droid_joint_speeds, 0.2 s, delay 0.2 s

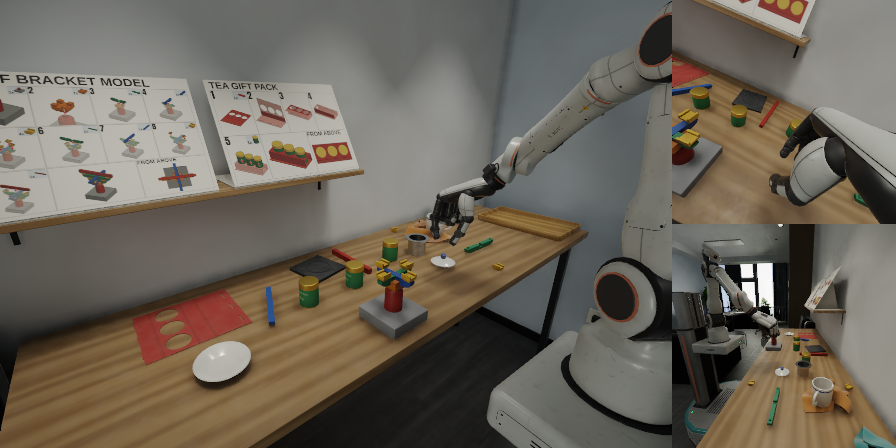R joints 33 3 121 39 50 -80, 541 -133 173, -1 27 -96, 100 6 1, 18, tips 21 38 176, 21 94 178, 9 62 105, -14 57 94, -30 55 85. Torso joints 478. Base. Camera -29 634 536, 78 -52 -34, -56 -83 -1

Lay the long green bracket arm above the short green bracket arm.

[0.19, 0.40, -0.26, 0.07, -0.24, -0.31, 0.87, 0.000, 0.000, 0.000, 0.000, 0.000, 0.000, 0.000, 0.000, 0.000, 0.000, 0.000, 0.000, 0.000, 0.000, 0.000, 0.000, 0.000, 0.000, 0.00]
